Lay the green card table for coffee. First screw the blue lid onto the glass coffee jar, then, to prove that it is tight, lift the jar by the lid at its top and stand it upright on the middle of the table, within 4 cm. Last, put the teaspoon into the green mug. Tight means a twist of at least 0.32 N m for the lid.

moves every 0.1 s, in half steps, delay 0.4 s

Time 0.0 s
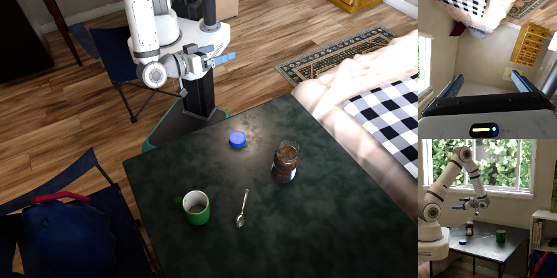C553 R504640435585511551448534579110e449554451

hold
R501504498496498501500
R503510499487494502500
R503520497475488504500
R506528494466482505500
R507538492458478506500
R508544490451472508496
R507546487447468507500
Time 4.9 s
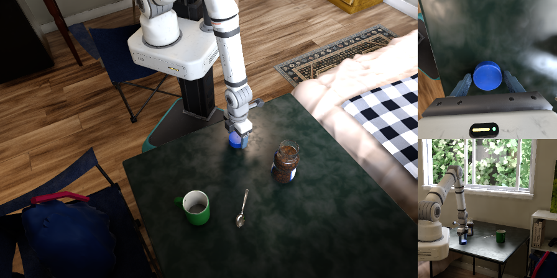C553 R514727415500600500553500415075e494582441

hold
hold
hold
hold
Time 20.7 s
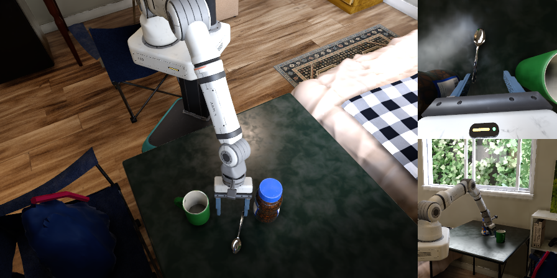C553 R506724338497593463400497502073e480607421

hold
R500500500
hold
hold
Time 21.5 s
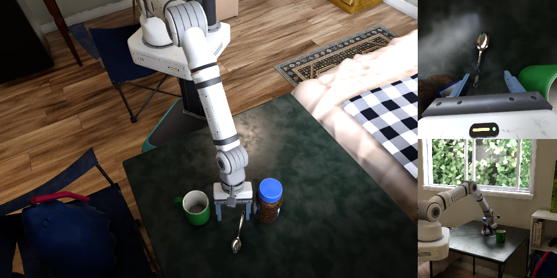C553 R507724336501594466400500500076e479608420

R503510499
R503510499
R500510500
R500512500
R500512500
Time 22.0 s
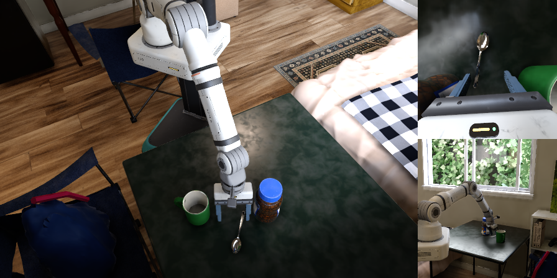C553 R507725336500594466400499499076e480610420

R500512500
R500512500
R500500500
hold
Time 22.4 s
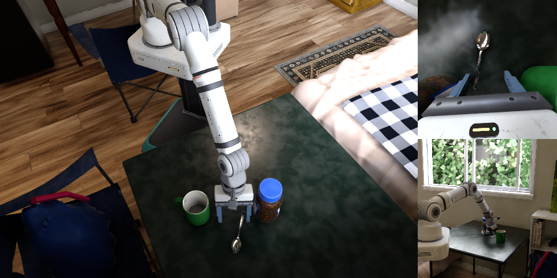C553 R507728335500594466400500500076e480612420

hold
hold
hold
hold
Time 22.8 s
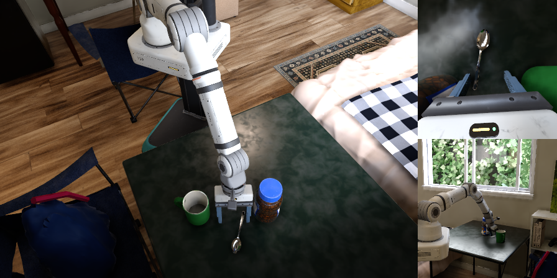C553 R507728335500594466400500500076e480612420

R500500500499500502474
hold
hold
R499502502
hold
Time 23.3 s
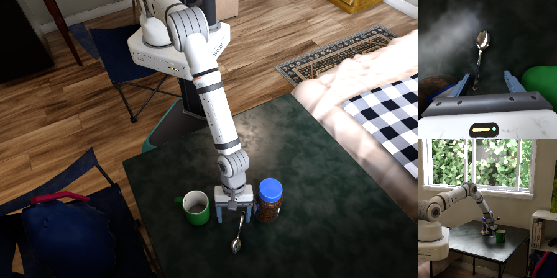C553 R507728335500594466400500500076e480612420

hold
hold
hold
R498502499502500501460
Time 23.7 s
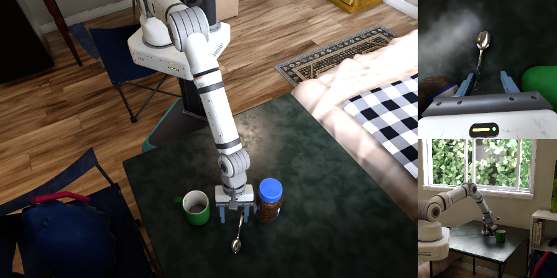C553 R507728336500594465400499500051e480612420

R498502499502500501460
R498502499500500500460
R500502500500500500460
hold
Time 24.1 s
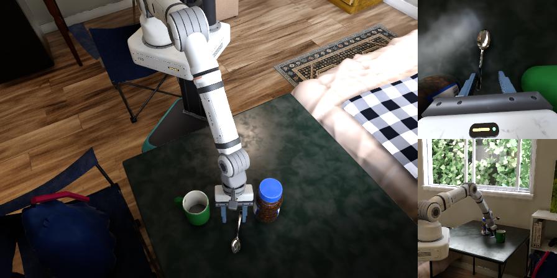C553 R507728336499594465400499500050e480612420

hold
hold
hold
hold
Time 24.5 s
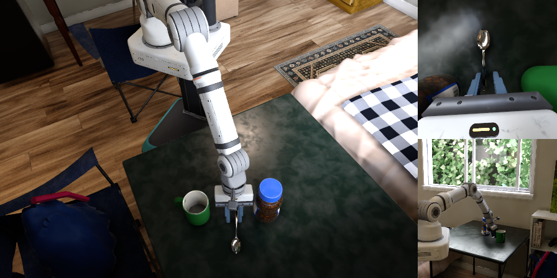C553 R507728336500594466400500499017e480612420

hold
hold
hold
R500490500
R500474500500502500500
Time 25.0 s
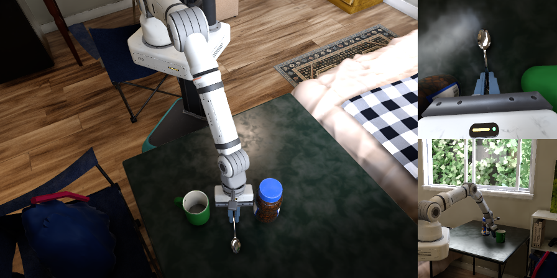C553 R507728336500594466400499499007e480612420

R500450500501510496500
R501434503507520492500
R501424503512526489500
R501420503515530488500
R499424504517530487500
R496432505517530487500
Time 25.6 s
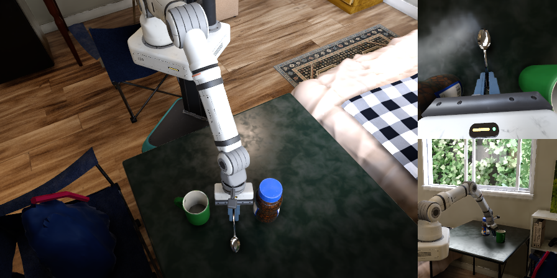C553 R507721336500594467400501504007e479606421

R494442506518528485500
R490450509520528486500
R488456511522526485500
R486462510522526485500
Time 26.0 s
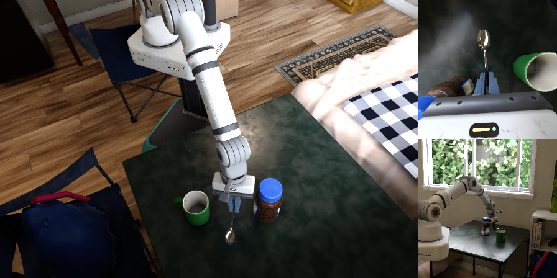C553 R507706337502597478404508525007e476598423

R484466509523524483500
R483468511523524483500
R483470513523522483500
R483470513523522483500
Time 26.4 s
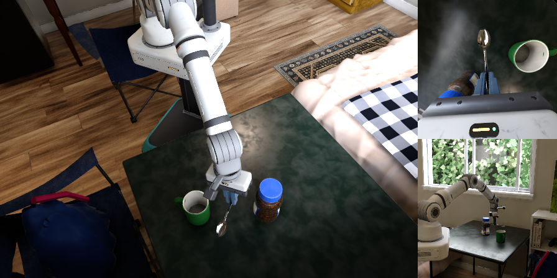C553 R505696339509599491412513545007e472596422

R481472512526522481500
R480474510526520481500
R481474510526518480500
R481474512526518480500
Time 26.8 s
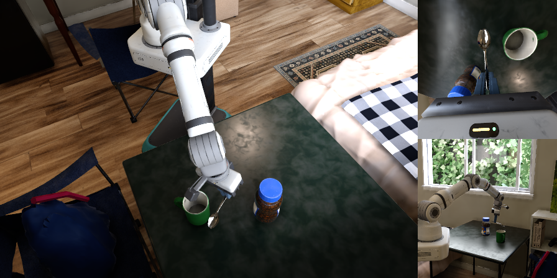C553 R502689341521598505422514562007e466596420

R478474514526516480500
R478476514525514477500
R479476512525514477500
R479476512525514477500
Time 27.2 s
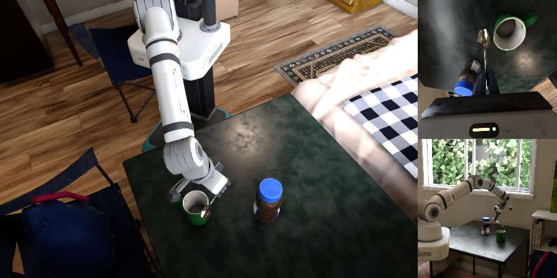C553 R497683344538590520436510576007e459599418

R481476510525512477500
R481480510522508478500
R487486508516504484500
R492490504510504491500
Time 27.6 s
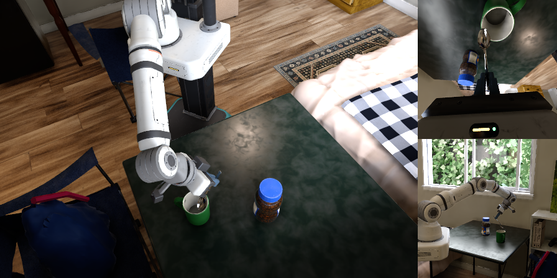C553 R493678346552580529444506583007e452602416

R499494504
hold
R500498500
hold
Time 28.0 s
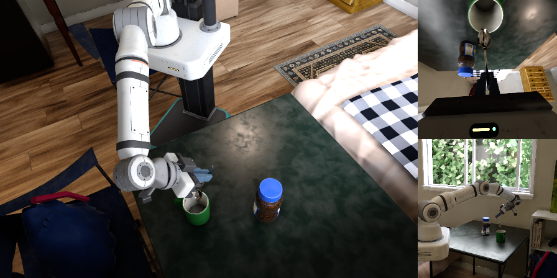C553 R490675347563568537449501586007e447606414

R500502500
R498512499
R494526498
R489550494502500501500
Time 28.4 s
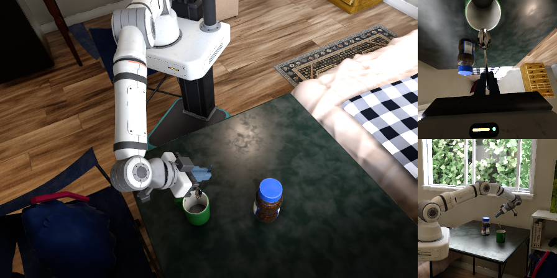C553 R490674348564567537450501586007e447606414

R484572492
R482586491
R482586490
R484576492498500499500
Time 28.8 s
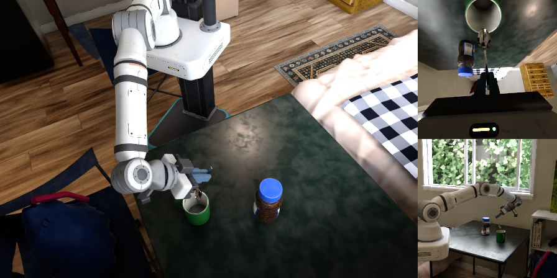C553 R489678347564567537450501586007e446610413

R487564493
R491544495
R494528498
R496512499
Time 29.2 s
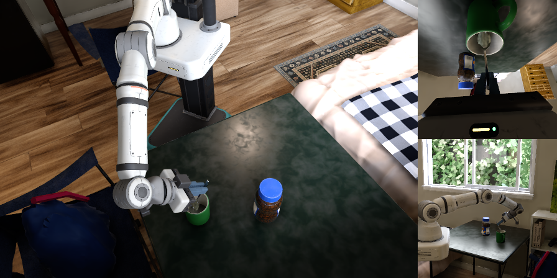C553 R485695345564567538449500586007e445626410

hold
hold
hold
R500500500500500500514
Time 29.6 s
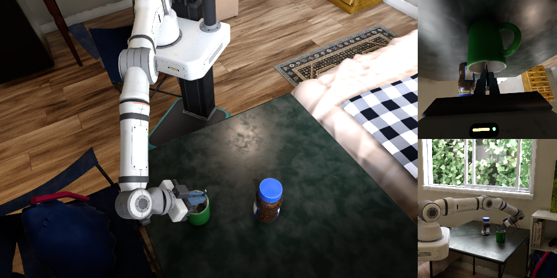C553 R483704344564567537449501586007e444633410

hold
hold
hold
hold
hold
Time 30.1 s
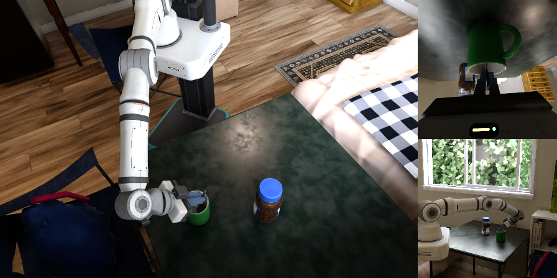C553 R483704344564567537449501586015e444633410

R498494499
R492484497
R486466493500500500511
R481444489
R481428489500500500525
R486422493
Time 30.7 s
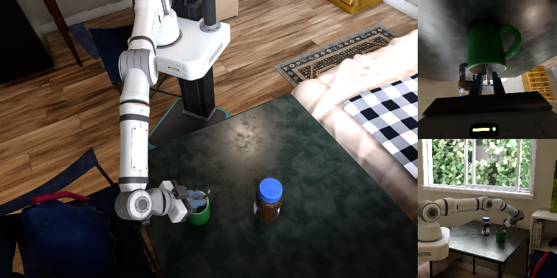C553 R483703344564567537449501586021e443633410

R493428495500500500525
R497436497
R496450499500500500520
R496466499
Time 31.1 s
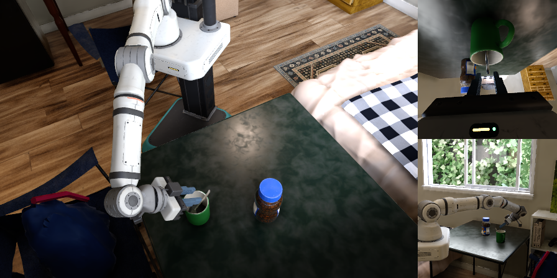C553 R479691342564567537450501586036e441627410

R498482499
R500494500
hold
hold
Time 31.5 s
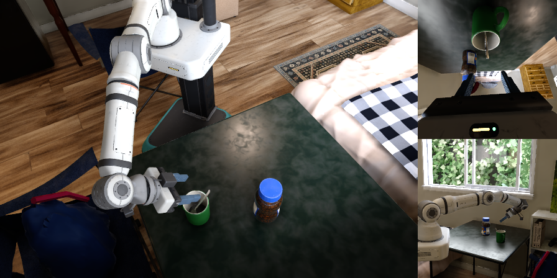C553 R478679341564567537450501586070e441621411

hold
hold
hold
hold
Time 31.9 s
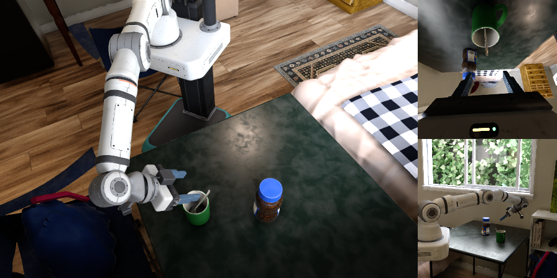C553 R478678341564567537450501586070e441621411

hold
hold
hold
hold
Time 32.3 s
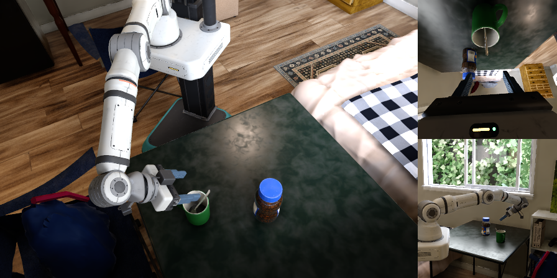C553 R478678341564567537450501586070e441621411

hold
hold
hold
hold
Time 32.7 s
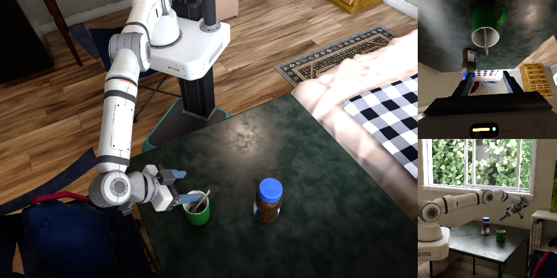C553 R478678341564567537450501586070e441621411

done
